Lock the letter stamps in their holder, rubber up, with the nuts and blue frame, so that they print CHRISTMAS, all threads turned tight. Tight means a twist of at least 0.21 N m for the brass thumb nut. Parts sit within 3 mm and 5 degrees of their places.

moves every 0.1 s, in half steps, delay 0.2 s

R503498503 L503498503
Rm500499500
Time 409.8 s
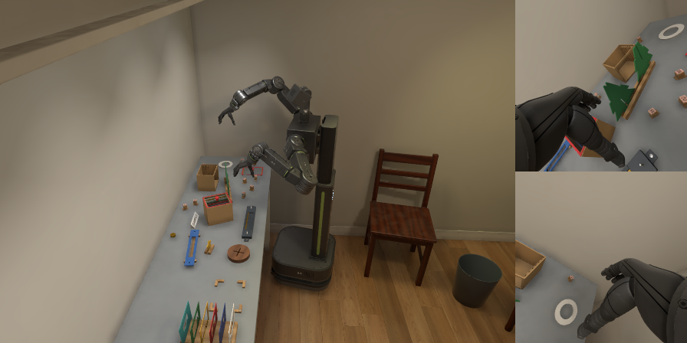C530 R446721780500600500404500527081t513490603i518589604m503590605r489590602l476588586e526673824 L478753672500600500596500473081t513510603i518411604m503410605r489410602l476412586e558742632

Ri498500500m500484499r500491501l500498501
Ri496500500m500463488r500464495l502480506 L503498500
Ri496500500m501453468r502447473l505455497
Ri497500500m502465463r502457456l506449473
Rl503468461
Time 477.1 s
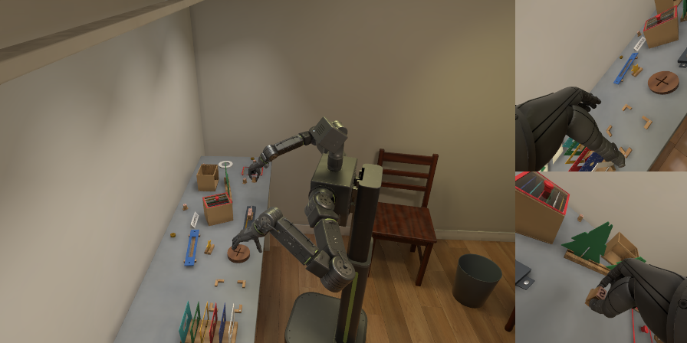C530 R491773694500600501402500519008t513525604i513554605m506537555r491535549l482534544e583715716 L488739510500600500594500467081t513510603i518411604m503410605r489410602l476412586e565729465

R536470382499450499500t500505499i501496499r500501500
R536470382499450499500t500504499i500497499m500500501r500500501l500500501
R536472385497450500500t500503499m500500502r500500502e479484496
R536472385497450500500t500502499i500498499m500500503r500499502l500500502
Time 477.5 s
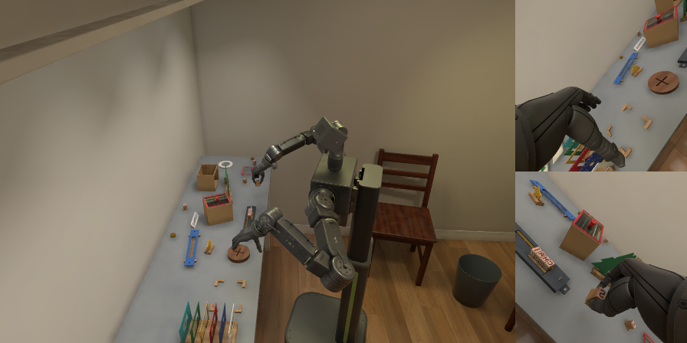C530 R496768675500600500400500491008t513524605i513553605m506537555r491535549l482534544e584714716 L488739510500600500594500467081t513510603i518411604m503410605r489410602l476412586e565729465

R537470383499448501500t500503499i500497499r500499502
R537472383500448500500t501506499i501494499
R536476382499450499500t501510498i502490498m500500499r500500499l501500499
R536488382499450499500t501512497i502488497m500500497r500501498
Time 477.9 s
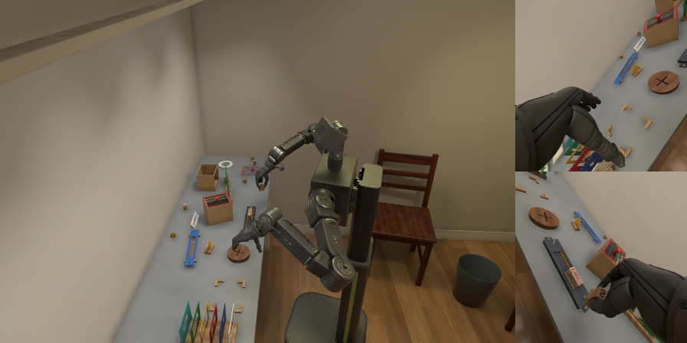C530 R502763656499600500407499463009t513524604i513554605m506537558r491535551l482534546e579711715 L488739510500600500594500467081t513510603i518411604m503410605r489410602l476412586e565729465

R534506386499450499500t500510497i501490497l500501498e427492475
R532536397497450500500t500507498i500492498m500500498r500501498
R526568417497450500500t500505499i500495499
R521590443497452500500t501504499i501496499l501499500
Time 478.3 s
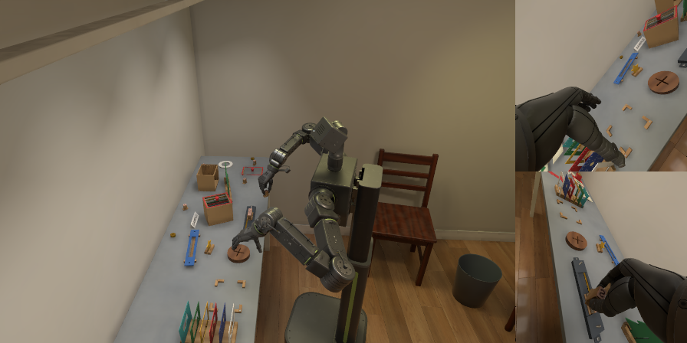C530 R508761636500600500421500438007t513525604i513553605m506537555r492535550l482534545e569709712 L488739510500600500594500467081t513510603i518411604m503410605r489410602l476412586e565729465

R515600467499454501500t500503499i500497499m500500502r500499501l501499501
R508584486500446500500t500502499m500500503r500499502l501499502
R504554496500428500500t500502500i500498500m500500503r500499503
R503524500499410501500m500500503r500500503l500499502
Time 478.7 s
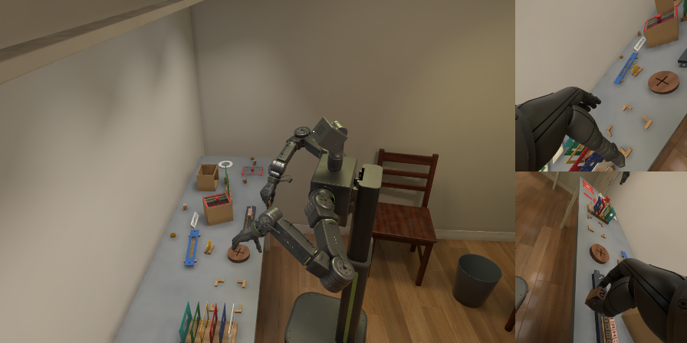C530 R511771626500600499439500421008t513524604i513553605m506537555r492535549l482534545e560715708 L488740510500600500594500467081t513510603i518411604m503410605r489410602l476412586e565729465

R500506500499398501500t501504499i501496499
R501498499497394503500t500503499l500500501
R503496497499392501500i500497499e444522460
R504496498499392501500t500502500i500498500 Le500498500
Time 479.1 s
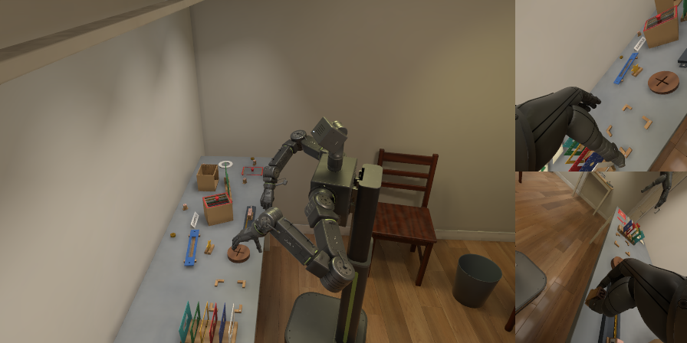C530 R511781625500600500484500401009t513524605i513554606m506537559r492534552l482533547e555718706 L488739510500600500594500467081t513510603i518411604m503410605r489410602l476412586e565729465

R504498498499392501500e435506449
R503498500497410500500i500497499e444494455
R500496500497444500500i500498499
R501498501500474500500m499500501r500499501l500500501
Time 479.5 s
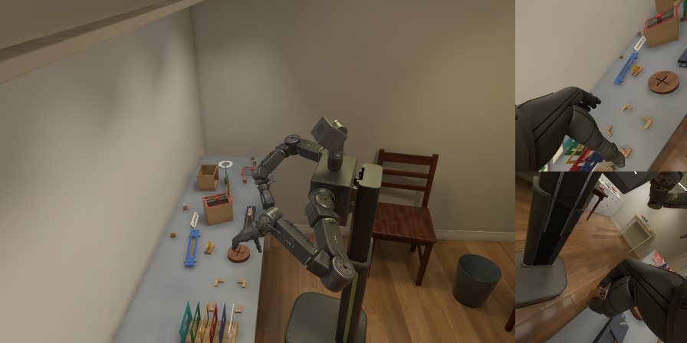C530 R512781625500600500544500410009t512524605i513554606m506537559r492535553l482533548e546722699 L488740510500600500594500467081t513510603i518411604m503410605r489410602l476412586e566729465

hold
hold
Rt500502500i500499500m500500501r500500501
hold
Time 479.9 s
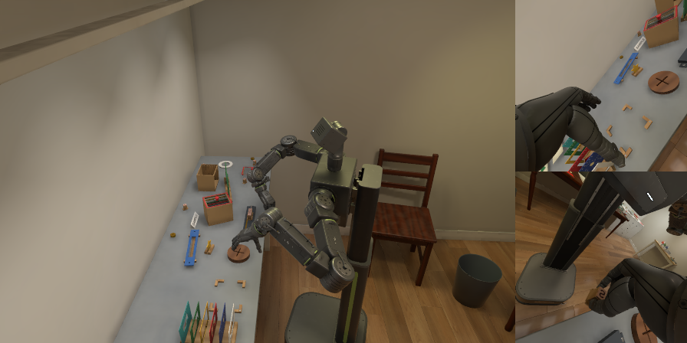C530 R511780624500600499565499424009t512524605i513554605m505537560r492534553l482533548e541720695 L488740510500600500594500467081t513510603i518411604m503410605r489410602l476412586e565729465

hold
Rt500501499 B500498503
Rl500500501 B502492510
Rm500500501 B504484521
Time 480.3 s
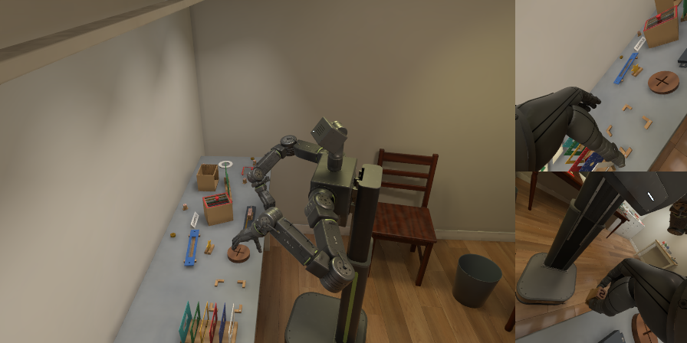C530 R511780624500600499565499424009t512524605i513554606m505537561r492534554l482533549e541720695 L488740510500600500594500467081t513510603i518411604m503410605r489410602l476412586e565729465

B507476533
Rt500502500i500497499 B509469544
Rt500504500i500496499m500500499l501500499 B511462553
Ri501496499m500500498r500500499 B513456561
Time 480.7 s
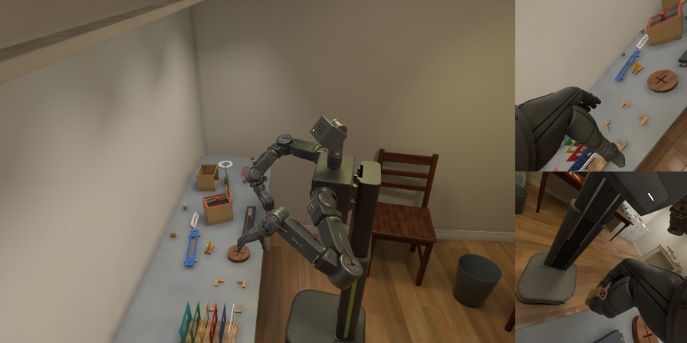C530 R509780626500600499570499429009t512524604i513554606m505537561r492534554l482533549e535720698 L494740510500600500597500474081t513510603i518411604m503410605r489410602l476412586e573729470

R503498500r500500498l500500498 B515452568
B516449573
Rt500503499i500497499 B517446576
Rt501502499i500498499 B518445577
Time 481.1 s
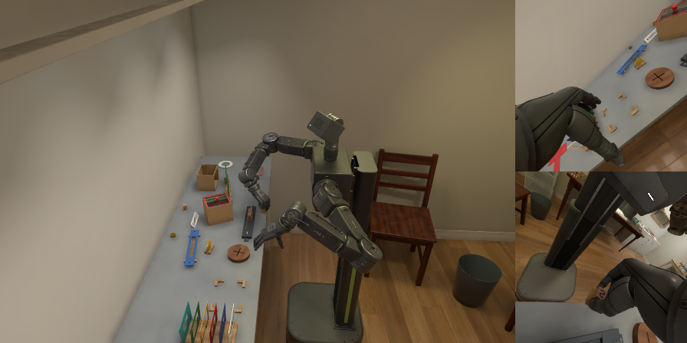C530 R504780629500600499581499442009t512524605i513554605m505537560r492534553l482533548e516720705 L509739512500600500600500491081t513510603i518411604m503410605r489410602l476412586e594729487

Rr500500501l501500501 B518445577
Ri500499500m500500501 B517446575
Rt500505499i500496499 B516449572
Rt500509498i501491498m500500498r500501499l500500499 B515453566
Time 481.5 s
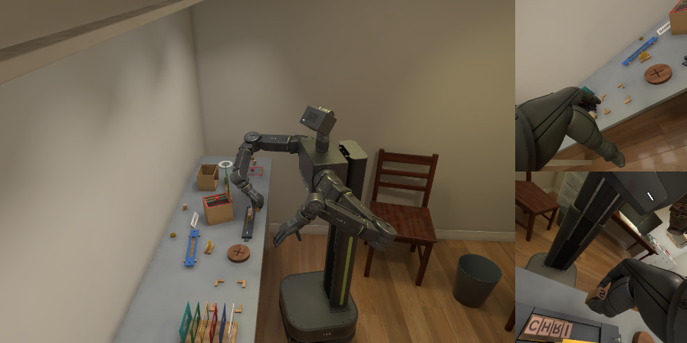C530 R495780632500600499593499462009t513524605i513554605m505537560r492534553l482533548e489720708 L527739520500600500599500514081t513510603i518411604m503410605r489410602l476412586e616729515

Rr500500498l500500498 B513458559
Rt500507498i501493498m500500497 B511464551
Rt500505499i501494499m500500497r500500498l500500498 B508471542
Rt500504499i500496499m500500498l500501499 B506478531
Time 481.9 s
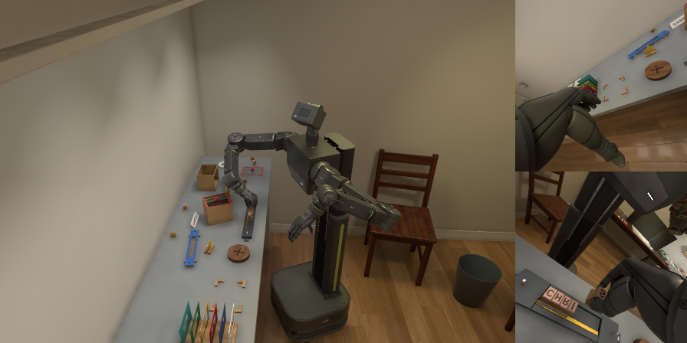C530 R486780633501600499599499484008t513525604i513553605m505537558r492534552l482533547e466720706 L542739530500600500593500536081t513510603i518411604m503410605r489410602l476412586e630729543

Rt500503499i500497499m499500500 B504485520
Rt500502499i500498499m500500502r500501501l500500501
Rt500502500r500500502
Rt500504499i500497499m500500502l500499502
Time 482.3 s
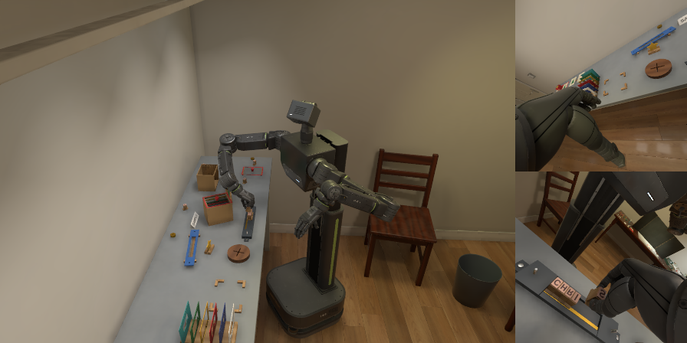C530 R483780633501600499600499492009t512524604i513553605m505537557r492534551l482534546e455720703 L548739535500600500590500543081t513510603i518411604m503410605r489410602l476412586e634729557

Rt501508498i501493498m500500501l500500501
Rm500500499r499501498l500500499
Ri501492498m500500498r500500498
Rt501508498m500500497r500500498l501501498
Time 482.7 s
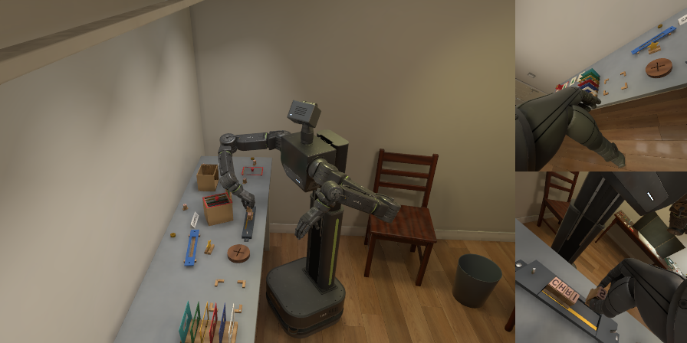C530 R484780632501600500600499492008t512524604i513553605m505537559r492534552l482533547e455720703 L548740534500600500590500543081t513510603i518411604m503410605r489410602l476412586e634729558

Rr500500498l501501498
Rm500500498
Rt500507499m500501498r500501498
Ri501493498l500500499
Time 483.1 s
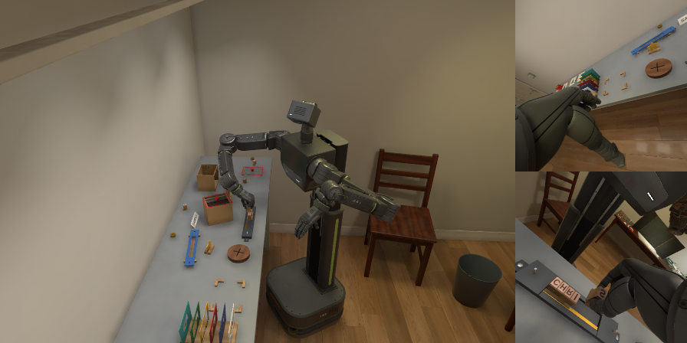C530 R484780633501600500600499492008t513525604i513553605m505537556r492534550l482534545e455720703 L548740535500600500590500543081t513510603i518411604m503410605r489410602l476412586e634729558

Rt500506499
Rt501505499i501495499m500500501r500500501l500500501
Rt501504499i501496499m500499502
R501512501t500503499i500497499m500499503r500500502l500499502
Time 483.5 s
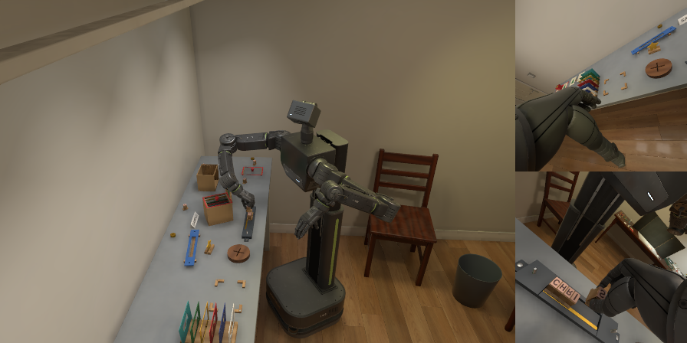C530 R484780633501600500600499492008t512524605i513553605m505538554r492535548l482535544e455720703 L548740535500600500590500543081t513510603i518411604m503410605r489410602l476412586e634729558

R501526501t500502499i500497499m500499503r500499502l500499502
R503538503i500498500m500500503r500499503l500499502
R503538503t501504499i501496499
R501528501t501507499i501493499r500500501
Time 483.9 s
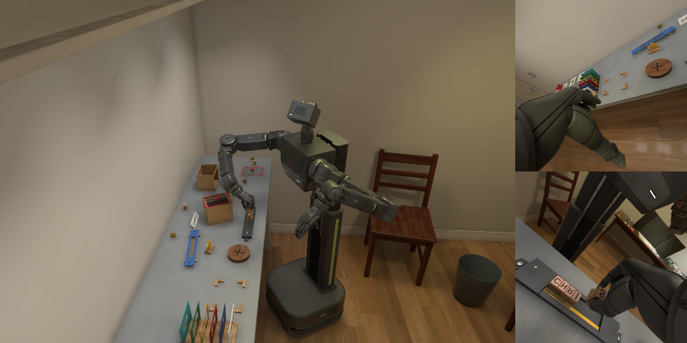C530 R484783633501600500600499492009t512524604i513554605m505536557r492534551l482534546e455721703 L548740535500600500590500543081t513510603i518411604m503410605r489410602l476412586e634729558

Rt501506499m500500499r500501499l500500499
hold
R503500503499500501500t500504499i500495498
Rt500503500i500497499
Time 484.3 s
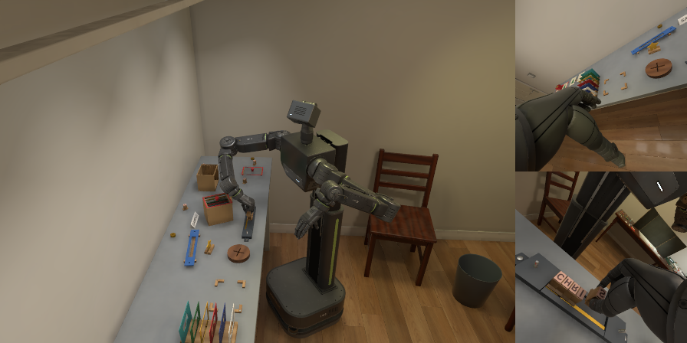C530 R484787632501600500600499492008t513524604i513553606m505537558r492534552l482533547e455724703 L548740535500600500590500543081t513510603i518411604m503410605r489410602l476412586e634729558

Rt500502499m500500501l501500501
R500500503i500498499r500499501
Rt500502499m500500502
Rt500502500i500499500r500499502l500500501
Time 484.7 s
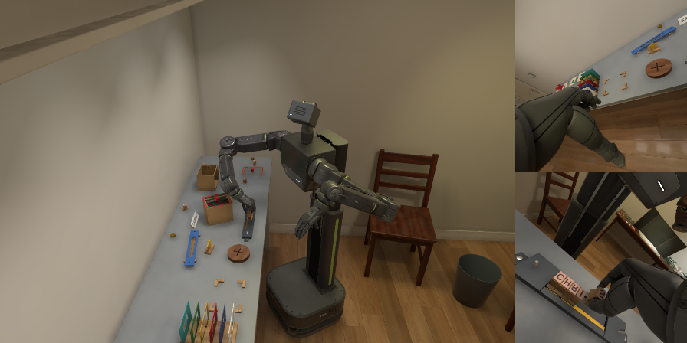C530 R484787632500600499600500492009t513524605i513553605m506537558r492535551l482533547e455724703 L548740535500600500590500543081t513510603i518411604m503410605r489410602l476412586e634729558

R499500504t500506499i500495499
Rt501511498i502491498m500500499r499501499l500500499
Rt500508498i501492498m500500497r500500498l500500498
Rt500505499i501494499r500500498
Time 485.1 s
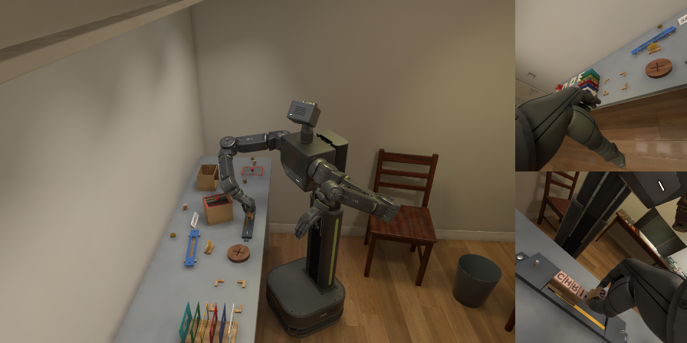C530 R484787633500600499600500492008t513524604i513553605m506537559r492534553l482533548e455724703 L548740535500600500590500543081t513510603i518411604m503410605r489410602l476412586e634729558

Rt500503499i500495499r500501498l500501499
Ri500496499r500501499
Rt500502500i500497499m500500501r500500501l500500501
R500502503499500499500i500498499m500500502
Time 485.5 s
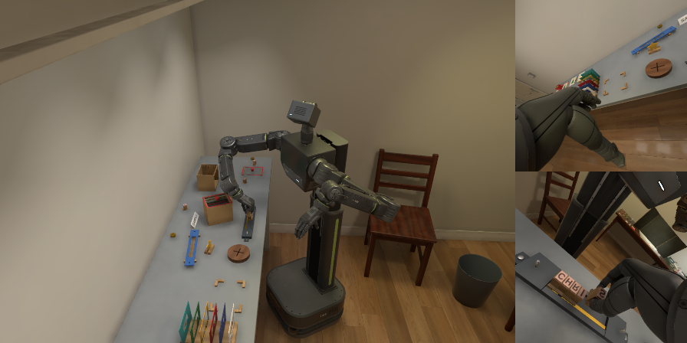C530 R484788633500600499600500492008t512524605i513553606m506537556r492535550l482534546e455724703 L548740535500600500590500543081t513510603i518411604m503410605r489410602l476412586e634729558

R500512503497502494500t500502500m500500503r500499502l500499502
R502524504497502492500i500499500r500500502
R502538504m500500502l501500502
R502544504r500500502e503518497
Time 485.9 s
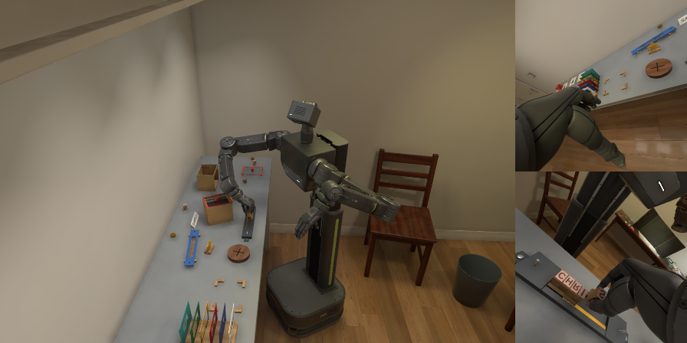C530 R484789633502600498600498491009t512523605i513554605m506536559r492534552l482533547e455725703 L548740535500600500590500543081t513510603i518411604m503410605r489410602l476412586e634729558

R502538504e503516494
R501524501m499500501
R503512503
R503506503
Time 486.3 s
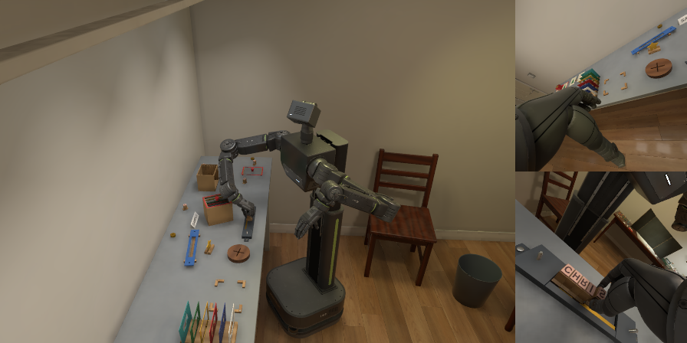C530 R484795633504600498599495491009t512524605i513554606m506536560r492534554l483533549e456729703 L548740535500600500590500543081t513510603i518411604m503410605r489410602l476412586e634729558

R503506506m500500501
R502506504
hold
hold
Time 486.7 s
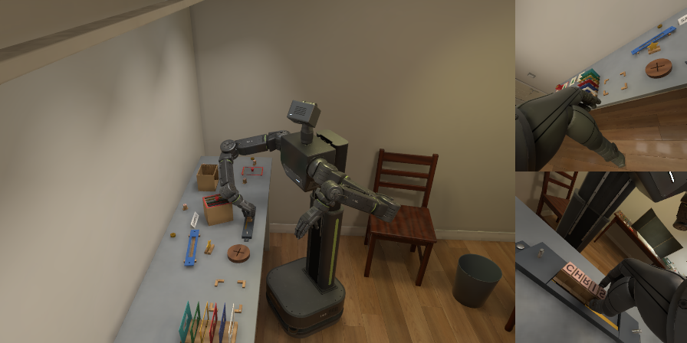C530 R484797633504600498599496491009t512524605i513554606m505536561r492534554l483533549e456730703 L548740535500600500590500543081t513510603i518411604m503410605r489410602l476412586e634729558

hold
Rt500501500i500499500
R500502503t500501500i500499500
Rt500499500i500501500
R501496501t500498500i500502500
R503478503500502500500t500497500i500503500
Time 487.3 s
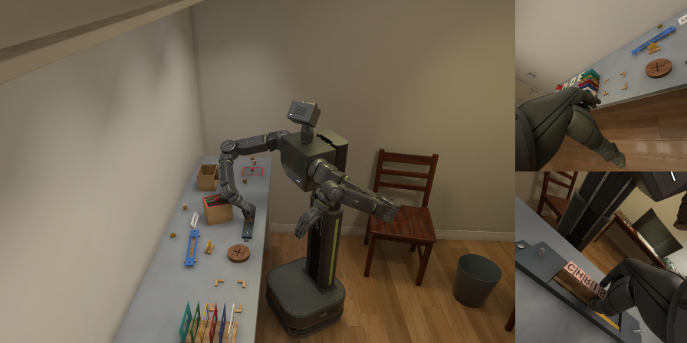C530 R484797633504600498599496491009t512524605i512555606m505536561r492534554l483533549e456730703 L548740535500600500590500543081t513510603i518411604m503410605r489410602l476412586e634729558

R503458506500504500500t500497500i500503500
R502434521499512501500t500493500i500507500l500500501
R502420544499522501500t501488499i500512499r500500501e499450568
R503428578500534500500m500500501
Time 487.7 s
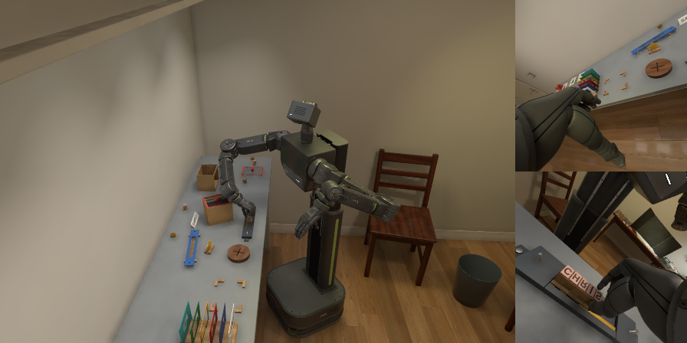C530 R484793633504600498599496489014t512521605i513558606m505536562r492534554l483533549e456729703 L548740535500600500590500543081t513510603i518411604m503410605r489410602l476412586e634729558

R505448607500540500500t500494500
R508470627501544499500t500498500i500502500
R509484636501546499500l500499500
R509494638501546499500e586488665
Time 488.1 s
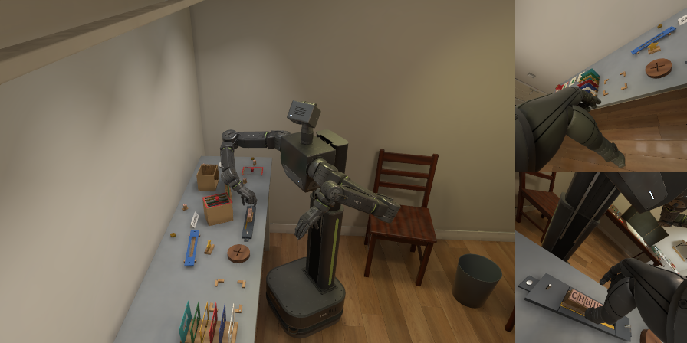C530 R484782646502600497596497471030t513510604i513569605m505536562r492534555l482533550e457722719 L548740535500600500590500543081t513510603i518411604m503410605r489410602l476412586e634730557

R510498640503546500500e605486662
R510500640503546500500
R510500640503546500500
R509500638503546500500
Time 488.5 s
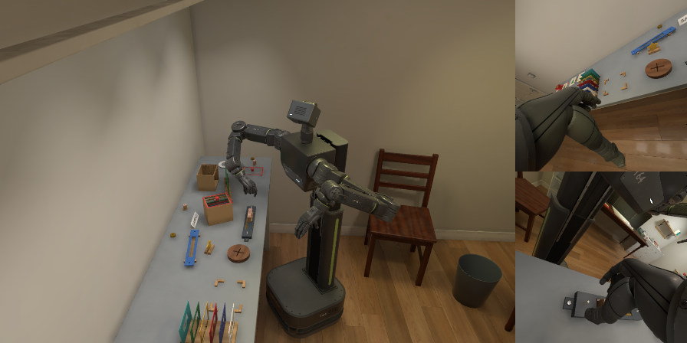C530 R485781669501600496585497447030t513510604i513569605m505536562r492534555l482532550e469719747 L548739535500600500590500543081t513510603i518411604m503410605r489410602l476412586e634729558

R509500638503546500500
R510500640503548500500
R510500640503548500500e687492562
R510500640503546500500e681492543
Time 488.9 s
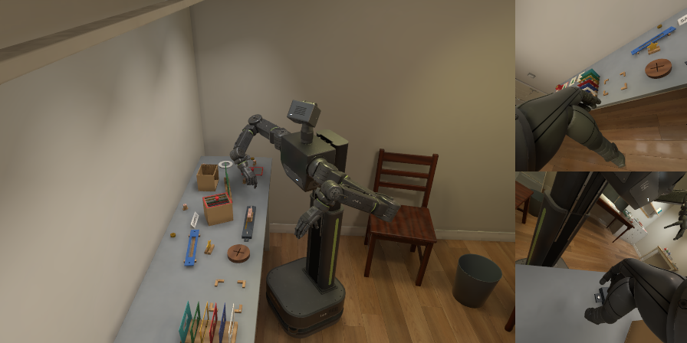C530 R486781691500600497568497426030t513510604i513569605m505536562r492534555l482532550e495718770 L548739535500600500590500543081t513510603i518411604m503410605r489410602l476412586e634729557

R507502640503546500500e669492523
R509502641501546499500
R507502640503546497500e630472497
R509502641504546498500e607462489
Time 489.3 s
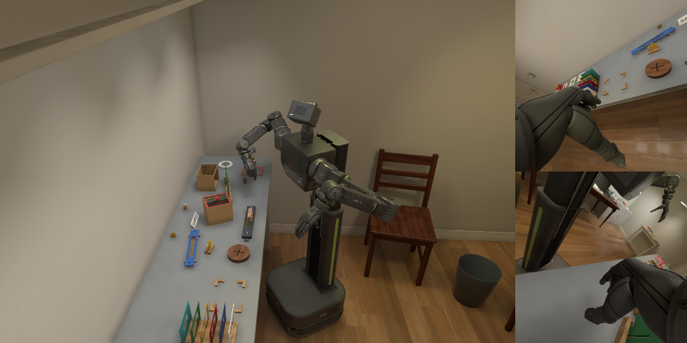C530 R487781714499600497545497411030t513510604i513569605m505536562r492534555l482532550e525717779 L548739535500600500590500543081t513510603i518411604m503410605r489410602l476412586e634729557

R509502641504546498500e583450485
R507500643503546500500e570452484
R506500641503546500500e548450485
R506500641503548500500e538464486
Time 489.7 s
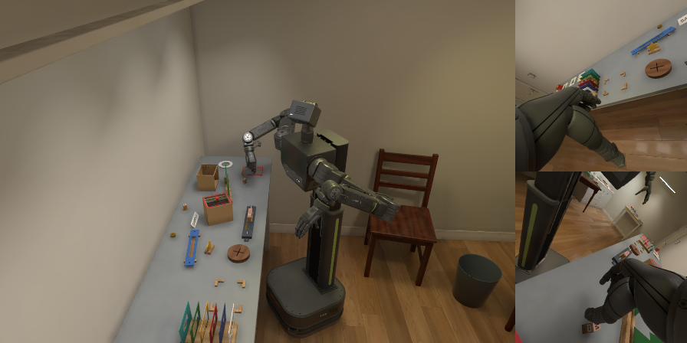C530 R488781737500600497520497402030t513510604i513569605m505536562r492534555l482532550e545712778 L548739535500600500590500543081t513510603i518411604m503410605r489410602l476412586e634729557

R507500643504548498500
R507500643504548498500
R509502641504546498500e507486496
R507506640503546500500e494490500
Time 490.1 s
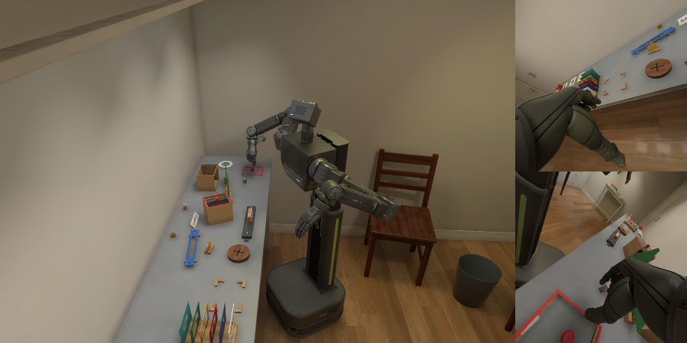C530 R489781760500600498493498400030t513510604i513569605m505536562r492534555l482532550e552706776 L548739535500600500590500543081t513510603i518411604m503410605r489410602l476412586e634729558

R506510638503546500500
R506524627504542498500
R505536607504538498500
R503546572504528498500
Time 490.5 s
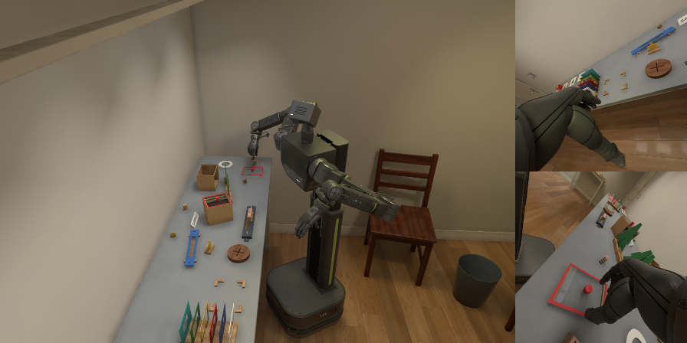C530 R490782782499600498467498406030t513510604i513569605m505536562r492534555l482532550e553705776 L548739535500600500590500543081t513510603i518411604m503410605r489410602l476412586e634729557

R502548541503518500500
R500534517
R500518506
hold
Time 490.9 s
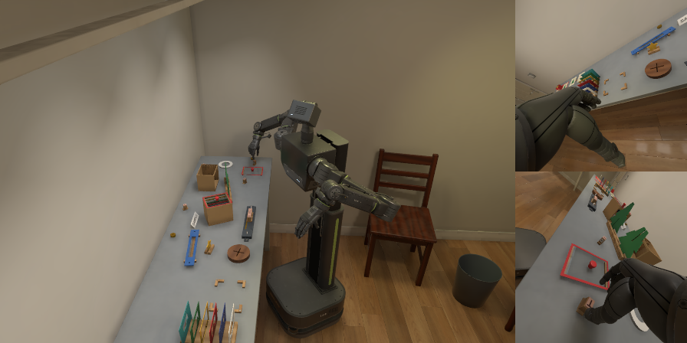C530 R490790794500600499453499412030t513510604i513569605m505536562r492534555l482532550e550711777 L548739535500600500590500543081t513510603i518411604m503410605r489410602l476412586e634729557

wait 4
R500500497
R498498496
hold
hold
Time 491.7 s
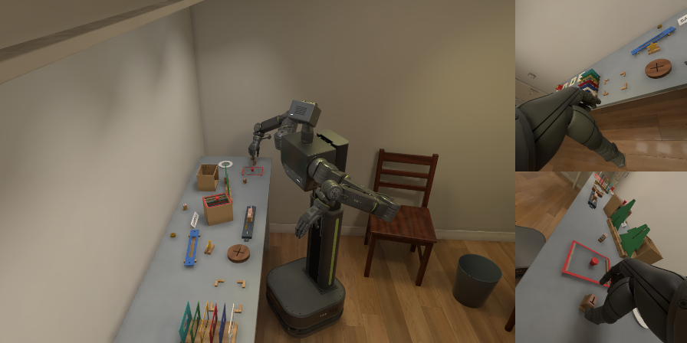C530 R490791794500600500453500412030t513510604i513569605m505536562r492534555l482532550e550712777 L548739535500600500590500543081t513510603i518411604m503410605r489410602l476412586e634729557

hold
R497502500
R494504503
hold
hold
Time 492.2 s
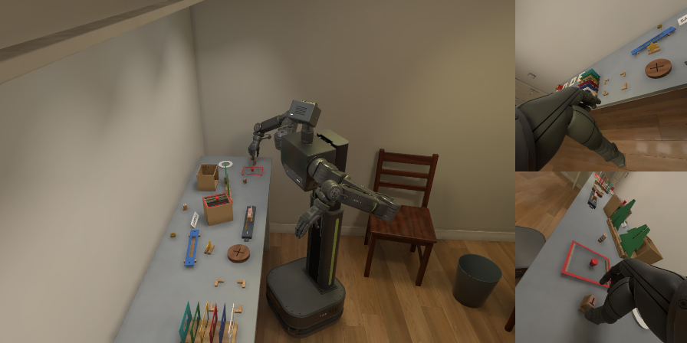C530 R490791794500600500453500412030t513510604i513569605m505536562r492534555l482532550e550712777 L548739535500600500590500543081t513510603i518411604m503410605r489410602l476412586e634729557

R497500500
hold
hold
hold
R496514499t500506500i500494500
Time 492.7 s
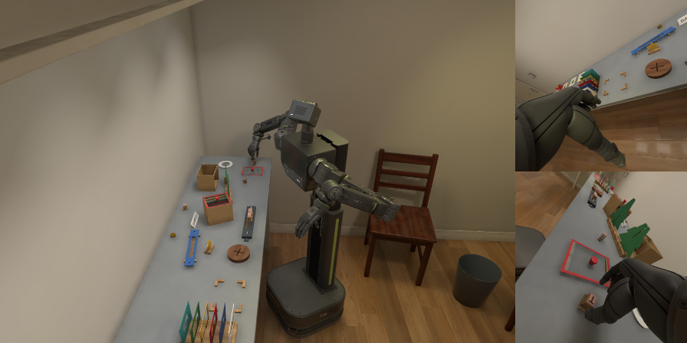C530 R490791794500600500453500412030t513510604i513569605m505536562r492534555l482532550e549713777 L548739535500600500590500543081t513510603i518411604m503410605r489410602l476412586e634729557

R494530500501500499500t500511500i500489500
R493542502t500512500i500488500
R496542502t500508500
R497532500t500504499i500495499m500500499
R499520499500500500500t500499500i500498500m500501500
